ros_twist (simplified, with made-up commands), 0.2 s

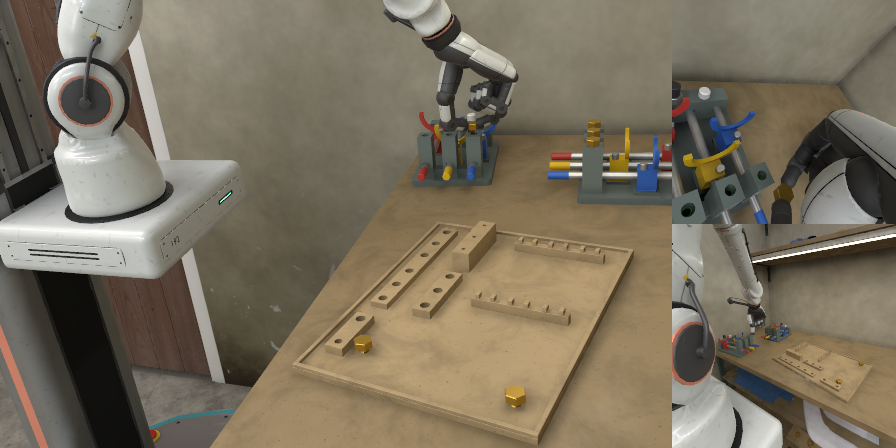R 553 375 111, -10 -3 -99, 76 64 -9, 6, tips 25 47 154, 26 84 156, 9 63 90, -14 60 80, -31 60 72. Base. Camera 798 -847 541, -36 83 -42, 93 34 -13

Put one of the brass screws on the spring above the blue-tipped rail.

twist: {linear: {x: -0.002, y: 0.065, z: 0.007}, angular: {x: 0.04, y: -0.23, z: 0.63}}
gripper: {position: 0.000}
thumb: {thumb_x: 0.000, thumb_y: 0.000, thumb_z: 0.000}
index: {index_x: 0.000, index_y: 0.000, index_z: 0.000}
middle: {middle_x: 0.000, middle_y: 0.000, middle_z: 0.000}
ring: {ring_x: 0.000, ring_y: 0.000, ring_z: 0.000}
little: {little_x: 0.000, little_y: 0.000, little_z: 0.000}
cmd_vel: {linear: {x: 0.000, y: 0.000}, angular: {z: 0.00}}
